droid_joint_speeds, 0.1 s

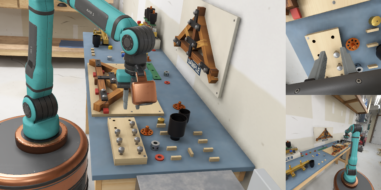R joints 67 2 102 0 76 35, 299 -564 95, 0 1 -100, 98 -22 0, 30. Base. Camera -62 -1352 560, 41 80 -44, 91 -40 10

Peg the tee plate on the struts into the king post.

[0.03, 0.12, 0.09, 0.00, -0.21, -0.03, 0.73, 0.000, 0.000, 0.00]
